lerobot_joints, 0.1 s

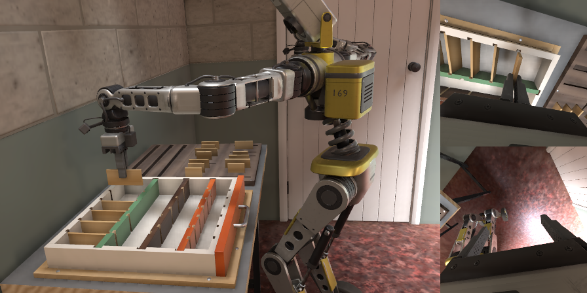R joints 94 97 -67 126 106 -111 32, 270 -395 210, 0 0 -100, 0 -100 0, 110. L joints 96 88 -95 77 90 -90 15, 360 591 97, 0 0 -100, 44 -90 0, 5. Torso joints 387. Base. Camera -431 1212 455, 57 -77 -30, -82 -58 -6
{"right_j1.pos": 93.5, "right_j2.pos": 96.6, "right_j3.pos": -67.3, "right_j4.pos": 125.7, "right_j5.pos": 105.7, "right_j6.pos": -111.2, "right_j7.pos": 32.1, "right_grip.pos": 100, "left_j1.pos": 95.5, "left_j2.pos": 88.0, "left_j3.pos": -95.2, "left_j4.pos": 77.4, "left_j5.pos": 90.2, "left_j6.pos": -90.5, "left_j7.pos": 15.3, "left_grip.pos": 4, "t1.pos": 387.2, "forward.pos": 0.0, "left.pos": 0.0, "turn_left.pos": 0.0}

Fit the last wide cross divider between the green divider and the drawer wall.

{"right_j1.pos": 93.5, "right_j2.pos": 96.6, "right_j3.pos": -67.3, "right_j4.pos": 125.7, "right_j5.pos": 105.7, "right_j6.pos": -111.3, "right_j7.pos": 32.1, "right_grip.pos": 100, "left_j1.pos": 94.4, "left_j2.pos": 87.8, "left_j3.pos": -95.7, "left_j4.pos": 77.3, "left_j5.pos": 90.6, "left_j6.pos": -88.9, "left_j7.pos": 15.4, "left_grip.pos": 0, "t1.pos": 387.2, "forward.pos": 0.0, "left.pos": 0.0, "turn_left.pos": 0.0}
